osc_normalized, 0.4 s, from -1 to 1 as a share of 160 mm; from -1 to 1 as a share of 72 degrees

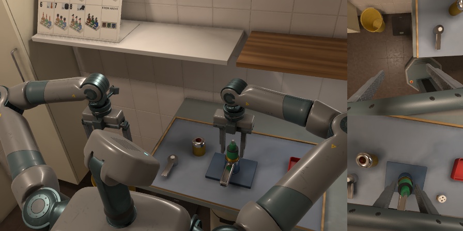R 532 -179 117, 0 0 -100, -10 -100 0, 57. L 401 227 175, 0 0 -100, 0 -100 0, 128. Camera -311 -288 965, 73 28 -62, 29 -95 -8

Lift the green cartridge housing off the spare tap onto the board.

[0.002, -0.001, 0.056, 0.000, 0.000, 0.000, 0.52, 0.000, 0.000, 0.000, 0.000, 0.000, 0.000, -1.00]
